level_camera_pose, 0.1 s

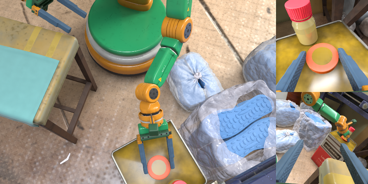R -186 646 444, 84 24 -48, -36 -40 -84, 80. L 64 779 33, 16 53 -83, -98 0 -19, 68. Camera 1137, 0 95 32, 100 0 0
R453662361584524452464460416080 L516695258516553417402500481068

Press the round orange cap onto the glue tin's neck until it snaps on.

R454662361 L516694258516554417402500482059
